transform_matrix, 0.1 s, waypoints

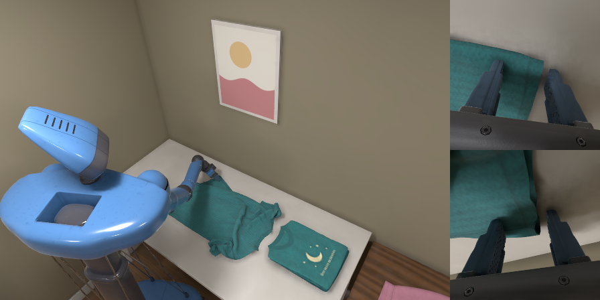R 724 -305 819, 26 -43 -86, 79 61 -6, 50. L 424 -54 816, 5 -10 -99, 46 88 -7, 49. Base. Camera -709 -732 2286, 75 19 -64, 18 -98 -8
right matrix: -0.550 0.792 0.264 0.724 0.668 0.607 -0.430 -0.305 -0.501 -0.060 -0.864 0.819; gripper: 0.050
left matrix: -0.884 0.464 0.046 0.424 0.458 0.883 -0.105 -0.054 -0.089 -0.071 -0.993 0.816; gripper: 0.049
base: 0.000 0.000 0.000

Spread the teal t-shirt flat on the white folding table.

right matrix: -0.552 0.792 0.261 0.724 0.668 0.607 -0.430 -0.305 -0.499 -0.063 -0.864 0.817; gripper: 0.047
left matrix: -0.884 0.464 0.045 0.424 0.458 0.883 -0.106 -0.053 -0.089 -0.073 -0.993 0.814; gripper: 0.046
